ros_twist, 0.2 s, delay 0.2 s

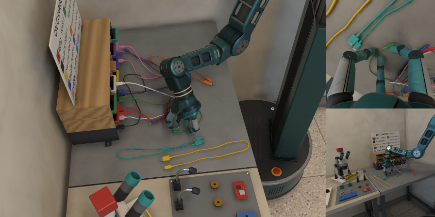R 335 347 25, 4 1 -100, 71 -70 2, 28, tips 0 -24 153, 29 17 152, -9 5 152. Base. Camera 245 1081 1058, 13 -61 -78, -99 -14 -6

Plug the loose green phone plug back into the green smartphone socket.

twist: {linear: {x: 0.000, y: 0.000, z: 0.000}, angular: {x: 0.00, y: 0.00, z: 0.00}}
gripper: {position: 0.029}
thumb: {thumb_x: 0.000, thumb_y: 0.000, thumb_z: 0.000}
index: {index_x: -0.010, index_y: -0.007, index_z: 0.005}
middle: {middle_x: 0.000, middle_y: 0.000, middle_z: 0.000}
cmd_vel: {linear: {x: 0.000, y: 0.000}, angular: {z: 0.00}}
